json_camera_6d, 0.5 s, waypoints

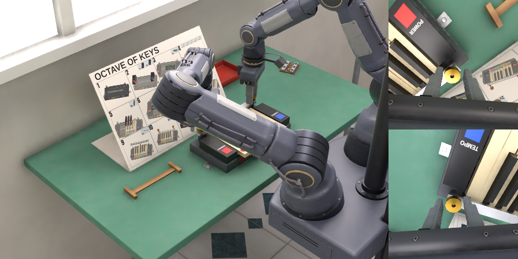R 180 -104 1918, 2 81 59, -36 55 -75, 34. L 18 -8 1794, 2 81 59, -100 -1 5, 34. Base. Camera 1132, -2 -81 -59
{"right": {"position": [0.180, -0.104, 1.918], "rotation": [0.931, 0.202, -0.304, -0.364, 0.553, -0.749], "gripper": 0.034}, "left": {"position": [0.018, -0.008, 1.794], "rotation": [-0.045, 0.590, -0.806, -0.999, -0.014, 0.045], "gripper": 0.034}, "base": [0.000, 0.000, 0.000]}

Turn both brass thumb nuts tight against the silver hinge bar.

{"right": {"position": [0.180, -0.104, 1.917], "rotation": [0.983, -0.124, 0.135, 0.182, 0.576, -0.797], "gripper": 0.031}, "left": {"position": [0.018, -0.009, 1.793], "rotation": [0.487, 0.506, -0.711, -0.873, 0.300, -0.384], "gripper": 0.031}, "base": [0.000, 0.000, 0.000]}
